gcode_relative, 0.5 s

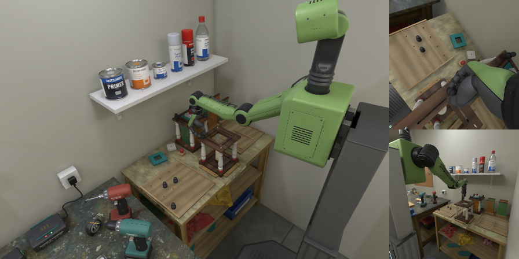R 604 -164 238, -55 -13 -82, 80 18 -57, 22, tips 15 27 124, 24 61 125, 6 67 125, -10 43 56. Base. Camera -51 728 1067, 50 -64 -58, -81 -59 -5

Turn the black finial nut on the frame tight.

G91 G1 X-1.5 Y-3.7 Z-0.1 A0.5 B-0.7 C-61.1 S6.5
